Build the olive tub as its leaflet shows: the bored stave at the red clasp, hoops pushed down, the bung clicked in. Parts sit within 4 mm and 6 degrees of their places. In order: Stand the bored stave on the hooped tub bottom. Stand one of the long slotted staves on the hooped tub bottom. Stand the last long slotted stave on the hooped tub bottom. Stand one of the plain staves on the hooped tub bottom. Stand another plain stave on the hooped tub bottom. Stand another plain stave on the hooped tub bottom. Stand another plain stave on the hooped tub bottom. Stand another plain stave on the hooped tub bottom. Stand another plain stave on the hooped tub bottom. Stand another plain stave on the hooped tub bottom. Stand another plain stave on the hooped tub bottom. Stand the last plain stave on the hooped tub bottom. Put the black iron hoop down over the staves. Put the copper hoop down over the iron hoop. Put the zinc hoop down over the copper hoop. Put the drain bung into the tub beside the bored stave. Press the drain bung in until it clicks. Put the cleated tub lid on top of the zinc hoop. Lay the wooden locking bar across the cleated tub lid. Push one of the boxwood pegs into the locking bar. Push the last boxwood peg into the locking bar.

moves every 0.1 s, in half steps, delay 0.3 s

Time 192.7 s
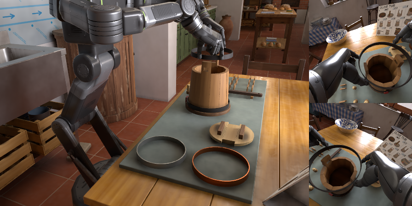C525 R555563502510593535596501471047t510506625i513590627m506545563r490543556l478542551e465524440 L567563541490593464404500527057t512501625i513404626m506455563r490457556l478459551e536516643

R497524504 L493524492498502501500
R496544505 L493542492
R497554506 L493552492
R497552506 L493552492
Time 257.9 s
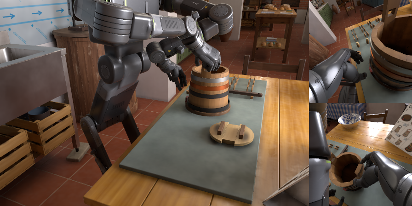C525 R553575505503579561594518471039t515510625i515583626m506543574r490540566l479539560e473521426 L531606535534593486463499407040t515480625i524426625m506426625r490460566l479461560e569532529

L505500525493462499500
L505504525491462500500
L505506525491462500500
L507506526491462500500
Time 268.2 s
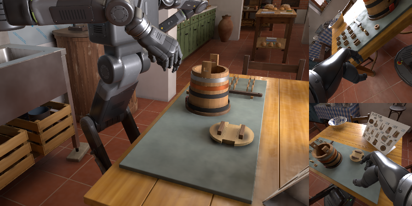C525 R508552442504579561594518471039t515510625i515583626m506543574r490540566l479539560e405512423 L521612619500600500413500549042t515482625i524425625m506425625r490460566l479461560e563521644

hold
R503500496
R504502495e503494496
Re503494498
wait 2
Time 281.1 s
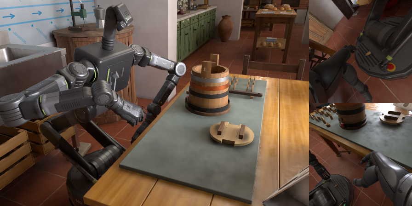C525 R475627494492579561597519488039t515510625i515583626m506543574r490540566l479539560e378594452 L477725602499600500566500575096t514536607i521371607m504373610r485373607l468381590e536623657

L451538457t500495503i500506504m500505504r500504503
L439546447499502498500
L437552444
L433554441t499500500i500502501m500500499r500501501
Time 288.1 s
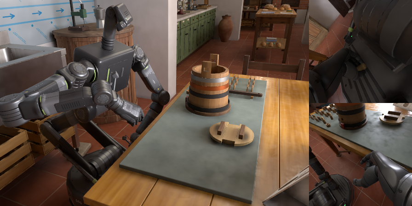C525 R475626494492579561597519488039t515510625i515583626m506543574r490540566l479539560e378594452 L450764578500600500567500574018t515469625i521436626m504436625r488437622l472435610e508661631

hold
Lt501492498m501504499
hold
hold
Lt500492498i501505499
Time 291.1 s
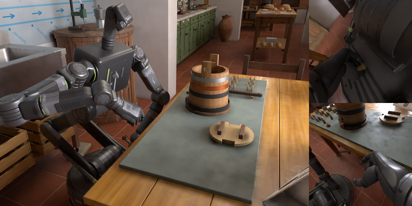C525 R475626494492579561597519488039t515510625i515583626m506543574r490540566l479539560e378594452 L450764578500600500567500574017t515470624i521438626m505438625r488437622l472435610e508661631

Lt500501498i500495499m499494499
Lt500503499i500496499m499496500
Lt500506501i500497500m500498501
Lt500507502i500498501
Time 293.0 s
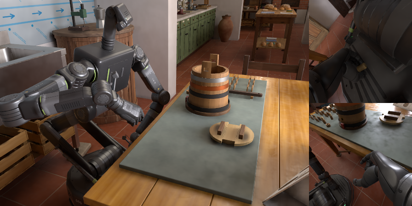C525 R475626494492579561597519488039t515510625i515583626m506543574r490540566l479539560e378594452 L450764578500600500567500574026t515474624i521434625m504433625r488433622l472430610e508661631

Lt500497500
Li500503499r500505500l500505500
Lt501493498i500505498m500502499r500505500l500505500
Lt501488497i500507498m500503499
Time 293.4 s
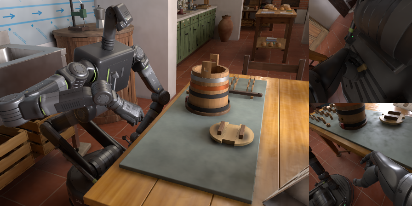C525 R475626494492579561597519488039t515510625i515583626m506543574r490540566l479539560e378594452 L450763578500600500567500574020t515472624i521437626m504437625r488437622l472435610e508661631

hold
Li499507498m500504499r500502500l500502500
Lt501489497i499508498m500505498
hold
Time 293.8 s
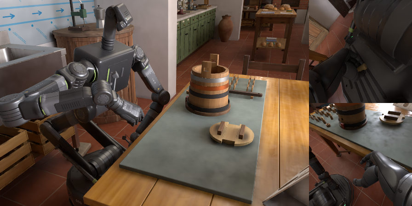C525 R475626494492579561597519488039t515510625i515583626m506543574r490540566l479539560e378594452 L450764578500600500567500574018t515470624i521438625m504437625r488442622l472440610e508661631

Li500508498
hold
hold
hold
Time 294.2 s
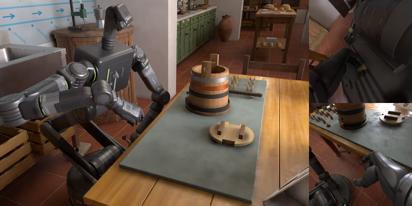C525 R475626494492579561597519488039t515510625i515583626m506543574r490540566l479539560e378594452 L450763578500600500567500574017t515470624i521438625m503438625r488443622l472442610e508661631

L501492502t500490497i500507498m501503499
L501484502
L501478502t500491497
L500474500t500490497r500502499
L500472500
L500472500t500488497i499507498m500504499e520488498
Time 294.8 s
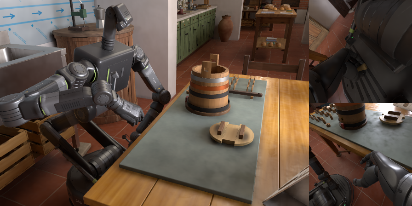C525 R475626494492579561597519488039t515510625i515583626m506543574r490540566l479539560e378594452 L450762578500600500567500574018t515470624i521438625m504438625r488443622l472442610e509660632

L500480500
L501492502r500501500
hold
Lt500489497
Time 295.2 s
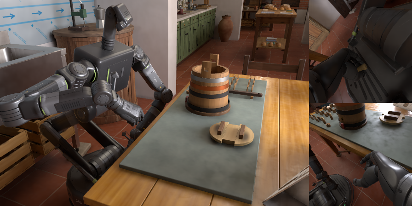C525 R475626494492579561597519488039t515510625i515583626m506543574r490540566l479539560e378594452 L450756578500600500567500574017t515471624i521439625m504438625r487444621l472442610e512658633

L500496500t500490498m500503499
L500486500t500491498i500506498
L503472501
L512456505t500492498i500505499
L524446510t500493498i500504499m500502499
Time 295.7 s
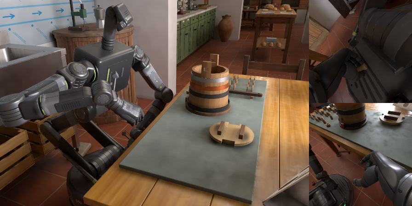C525 R475626494492579561597519488039t515510625i515583626m506543574r490540566l479539560e378594452 L450756578500600500567500574018t515471624i521438625m504438625r487444622l472442610e513658632

L539452517
L551464522t500494499
L547478522i500504499
L535488517t500492498
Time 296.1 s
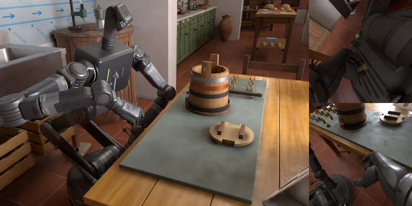C525 R475626494492579561597519488039t515510625i515583626m506543574r490540566l479539560e378594452 L452748579500600500567500574018t515471624i521438626m504438625r487444622l472442610e519654634

L518496508t500492498
L506498503t500494498
Lt500495499i500503499
Lt500496499
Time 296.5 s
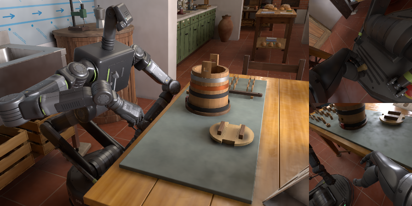C525 R475626494492579561597519488039t515510625i515583626m506543574r490540566l479539560e378594452 L461743582500600500567500574018t515472624i521439626m504438625r487444622l472442610e526646639

Lt500492498i499504499
R499492503 L500494500t500491498
R499482503e499492503 L502486499499500498500t500490497i499505498e497484502
R497472504499500498500e497482504 L504476500i500506498m500503499l501501500e491470505
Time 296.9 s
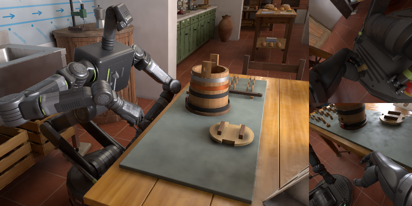C525 R475626494492579561597519488039t515510625i515583626m506543574r490540566l479539560e378594452 L462742583500600500567500574018t515472624i521439626m504438625r487444622l472442610e526646639

R497464504e497474506 L503468501t500491498e487458505
R497460504e500472504 L500460500t500489497i500507498m500504499e486452503
R500452500e501468506 L501452497t501488497e488446502
R500444500e503466505 L502446499e490442503
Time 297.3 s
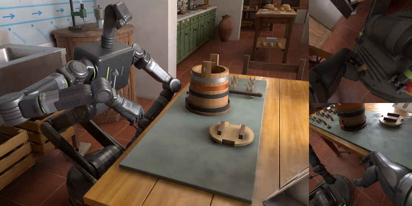C525 R475623494493579561598518488039t515510625i515583626m506543574r490540566l479539560e378592453 L463740583501600500567500574018t515471624i521438625m504438625r487444622l472442610e526643639

R499444503e503468505 L498446501e492442502
R499450503e501468506 L499452503t500489497e490446499
R501454502e501466506 L499454503t500490498e490446499
R501454502499500498500e501464506 L500454500e490446499
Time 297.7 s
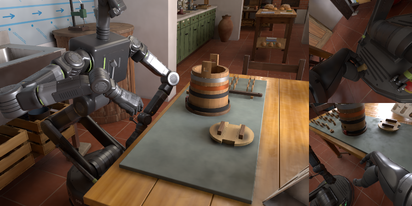C525 R475613494493579561598518488039t515510625i515583626m506543574r490540566l479539560e378586454 L463730582501600500567500574017t515471624i521439625m504438626r487444622l473443610e523632640

R499458503e499464507 L500458500i500506499e491448496
R499458503e501466506 L498458501t500491498m500503499e491450496
R501454502e503464505 L499456503t500492498i500505499e492448498
R501454502e503462505 L501456502t500493498m500502499e492448498
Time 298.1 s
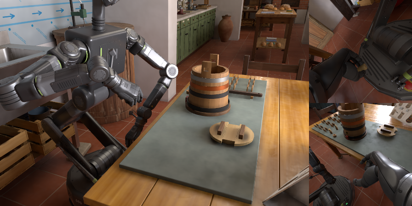C525 R475603494493579561598518488039t515510625i515583626m506543574r490540566l479539560e378579455 L463720582501600500567500574018t515471624i521439625m504438625r487444622l473443610e521620640

R501456502e503464505 L501456502t500494499i500504499e494448497
R500458500e503464505 L498456501e494452497
R500458500e503464505 L498458501t500495499i500503499e494452497
R501460502e503464505 L498460501e492454498
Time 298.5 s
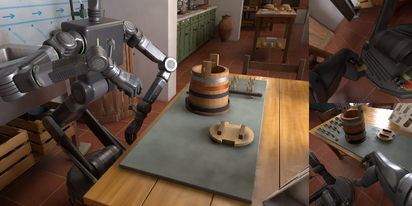C525 R475594494494579561598517488039t515510625i515583626m506543574r490540566l479539560e378571457 L463711582501600500567500574018t515471624i521439626m504438626r487444622l473443610e520610639

R501460502e503464505 L501460502t500496499e492454498
R501458502e503464505 L501456502e494452497
R501458502e503462505 L499458503t500496499i500502499m500501499e494452497
R501456502499500503500e503460505 L500458500t500496499m500501500e494452497
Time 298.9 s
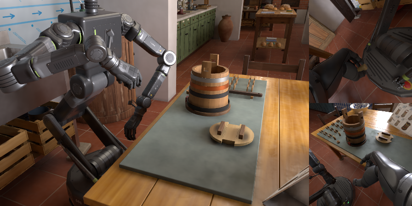C525 R475586494493579561598517488039t515510625i515583626m506543574r490540566l479539560e379564458 L463703582501600500567500574018t515472625i521439626m504438625r487444622l473443610e518600639

R501458502e503460505 L500458500e494452497
R503454501e502460503 L498452501t500497499e496450497
R503456501e500462504 L499454503t500496499e496452497
R501454502500500500500e500462504 L499454503e496452497
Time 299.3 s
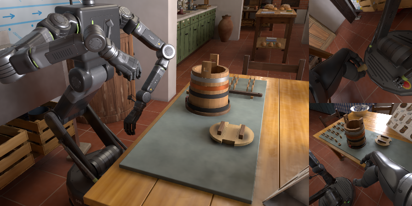C525 R474577494493579561598518488039t515510625i515583626m506543574r490540566l479539560e379556459 L463694583501600500567500574019t515472625i521439625m504438625r487444622l473443610e517590638

R501454502e500460504 L499454503t500493498i499503499e496452497
R501454502e500460504 L498454501t501492498e496454497
R501456502e502460503 L500456500t501491498m501502499e496454497
R501458502e502462503 L501458502501500502500i500505499e496456497
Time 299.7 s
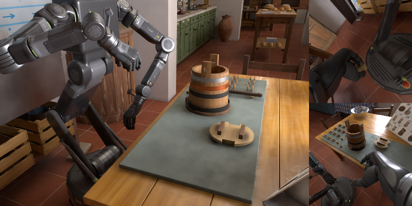C525 R475568494493579561598518488039t515510625i515583626m506543574r490540566l479539560e379548460 L462685583501600500567500574019t515472624i521439625m504438626r487444622l473443610e516579638

R501460502e499462503 L501462502m500503498e496458497
R501468502e499464503 L498468501t500491498i500506499r500501500e494464497
R501478502e499478503 L498476501m500503499e495474498
R501486502 L501484502e498484501
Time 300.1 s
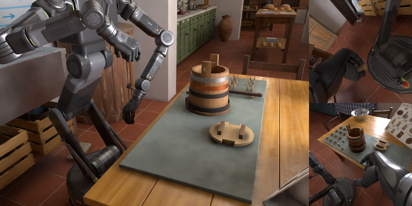C525 R475561494493579561597519488039t515510625i515583626m506543574r490540566l479539560e380540460 L462677583501600500567500574018t515471624i521438625m504438626r487444622l473443610e515570637

Lt500493498i500505498e500496500
Lt500494499i500504499m500502499
Lt500496499i500503499
hold
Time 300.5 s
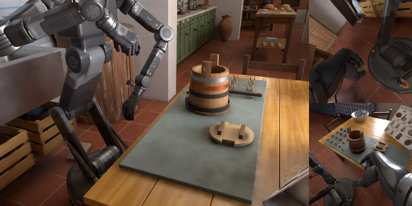C525 R475555494493579561597519488039t515510625i515583626m506543574r490540566l479539560e380535461 L462671583500600500567500574018t515471624i521438626m504438625r487444622l473443610e514564637

hold
L504486486500496500500m500501500
L506472469499494498500t500494499
L512452448499488498500t500493498
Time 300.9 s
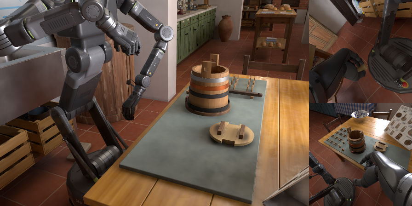C525 R475555494493579561597519488039t515510625i515583626m506543574r490540566l479539560e380535461 L462671583500600500567500574018t515472624i521439626m504438625r487445622l473443610e514564637

L515440432500484500500t500494499m500502499
L519432423500482500500
L519430419500482500500e521472463
L522428419500482500500t500495499e521468459
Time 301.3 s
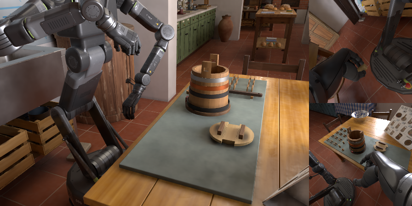C525 R475555494493579561597519488039t515510625i515583626m506543574r490540566l479539560e380535461 L463667579501600500565500576019t515472624i521439626m504438626r487445622l473443610e516563636

L522430421500484500500t500496499e518468458
L523428418501484502500
L523428418501484502500t500497499i500502499
L524428420500482500500m500501500
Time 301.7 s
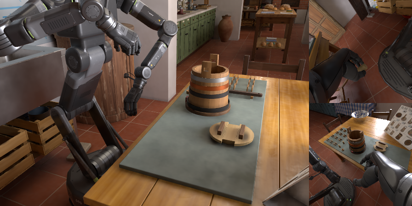C525 R475555493493579561597519488039t515510625i515583626m506543574r490540566l479539560e380535461 L468652560501600500553499585018t515472624i521438626m504438625r487445622l473443610e520557629

R499496503 L525430422500482500500t500495499i500502500
L530430422500482500500t500491498i500504499m500502499
L534432422500482500500t500489498i499506499m500503499
L540434423499484498500t500491498r500501499
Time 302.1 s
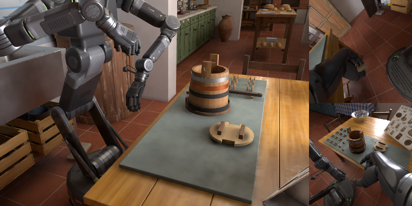C525 R475555493493579561597519488039t515510625i515583626m506543574r490540566l479539560e380535461 L472637543500600501542499591019t515472624i521439625m504438625r487445622l473443610e523550620

L547438424499484498500t500493498i500505498
L555444426499484498500t500495499i500504499r500501500e503454455
L563450428497484499500t500495499m501502499r500499500e500454454
L571458431497484499500t500496499i500503499
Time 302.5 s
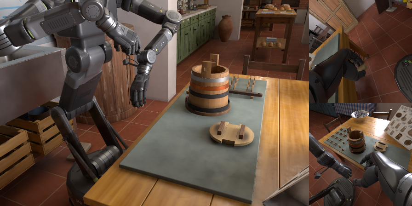C525 R475555493493579561597519488039t515510625i515583626m506543574r490540566l479539560e380534461 L478625528499600501532499595018t515471624i521438626m504438626r487445622l473443610e524542610

L575466433499486498500r501500500
L582472434499486498500t500497499i500502499r500499500
L580478435497486499500m500501500
L572488444498488501500t501492499i500503500m500502500
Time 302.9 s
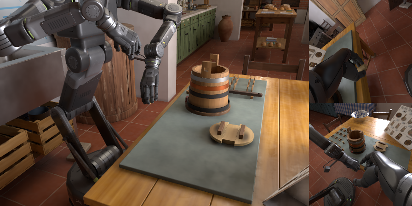C525 R475555493493579561597519488039t515510625i515583626m506543574r490540566l479539560e380535461 L493613511500600500520500598018t515472624i521439626m504438625r487445621l473443610e524533601

L558500456500492500500t501490498i500504499
L543514469499494498500i500505499m500503499
L526524481t500493498
L514532492497496499500t500495499i499504499
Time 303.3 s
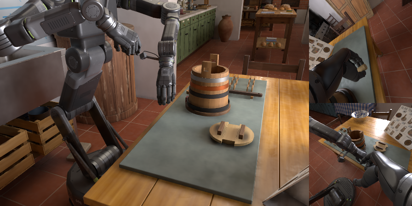C525 R475555493493579561597519488039t515510625i515583626m506543574r490540566l479539560e380535461 L509609497500600500510500599019t515472624i521439626m504438626r487444621l473443610e521532593

L504532500t500496499m500502499
L502520503t501497499i499503499
L499506503
Li500502499
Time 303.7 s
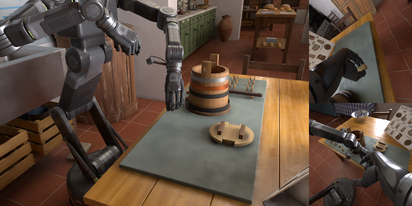C525 R475555493493579561597519488039t515510625i515583626m506543574r490540566l479539560e380535461 L515614492500600500507500600018t515471624i521439626m504438626r487444621l473443610e516537589

Lt500497500
hold
Lt500494499i500503499
L499496503
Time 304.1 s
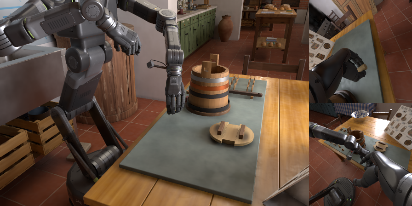C525 R475555493493579561597519488039t515510625i515583626m506543574r490540566l479539560e380535461 L516617492500600500506500600019t515472624i521439626m504439626r487444621l473443610e515540589

L498494505
Lt500496499i500502500
hold
hold
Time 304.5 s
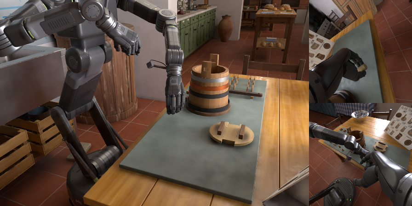C525 R475555493493579561597519488039t515510625i515583626m506543574r490540566l479539560e380535461 L516617492500600500506500600019t515472625i521439625m504439626r487444621l473443610e515539589

L499510503t500497499
L499520503e490510490
L498524501
L500518500t500497500
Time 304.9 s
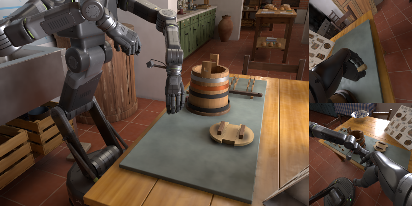C525 R475555493493579561597519488039t515510625i515583626m506543574r490540566l479539560e380535461 L516617493500600500506500600019t515472624i521438626m504438626r487444621l473443610e515539589

L499514503
L500506504
L499502503
hold
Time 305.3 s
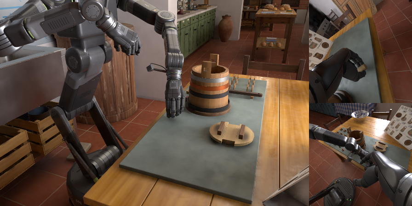C525 R475555493493579561597519488039t515510625i515583626m506543574r490540566l479539560e380535461 L516621492500600500506500600019t515472624i521439626m504438626r487444621l473443610e513542588

Lt500497499
hold
Lt500498500i500501500m500501500
Lt500499500m500501500
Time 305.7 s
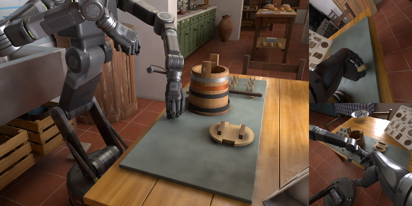C525 R475554493493579561597519488039t515510625i515583626m506543574r490540566l479539560e380535461 L516623492500600500506500600019t515473625i521439626m504439625r487444621l473443610e512543588

Lt500501500i500499500m500499500
Lt500501500i500498500m500498500r500498500l500498500
Lt500502500i500497500m500497500r500497500l500497500
Lt500503500i500497500m500497500r500496500l500496500
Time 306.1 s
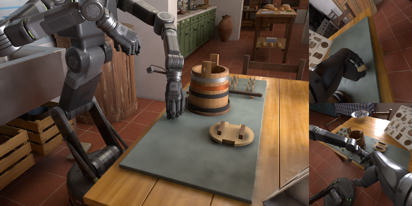C525 R475555493493579561597519488039t515510625i515583626m506543574r490540566l479539560e380535461 L516623492500600500506500600020t515473625i521439626m504439626r487444621l473443610e512543588

Lt500505500i500493500m500493500r500490500l500490500
Lt500509500i500489500m500489500r500484500l500484500
Lt500511500i500486500m500486500l500484500
Lt500507499i500490499r500487500l500487500
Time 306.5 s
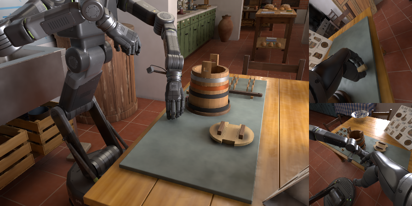C525 R475555493493579561597519488039t515510625i515583626m506543574r490540566l479539560e380535461 L516623492500600500506500600024t515475625i521436626m504436626r487441621l473440610e512543588

Ll500492499
hold
hold
hold
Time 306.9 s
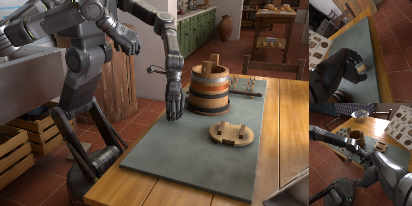C525 R475555493493579561597519488039t515510625i515583626m506543574r490540566l479539560e380535461 L516623492500600500506500600048t515485625i521422626m504422626r487425621l473422610e512543588

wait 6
L499496503
L499486503
L500474504
L500466504
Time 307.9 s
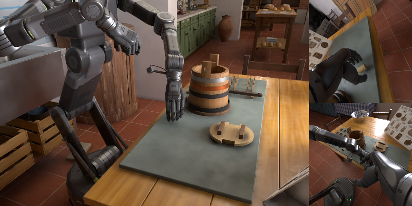C525 R475555493493579561597519488039t515510625i515583626m506543574r490540566l479539560e380535461 L516623492500600500506500600050t515486624i521421625m504420626r487420621l473418609e512543588

L499462503
L499450503
L499440503
L499442503e517460502
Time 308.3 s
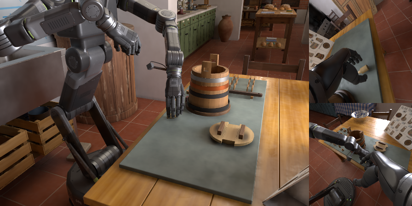C525 R475555493493579561597519488039t515510625i515583626m506543574r490540566l479539560e380535461 L516619493500600499506501600050t515486624i521421625m504420626r487420621l473418609e514540589

L499456503
L499474503
hold
hold
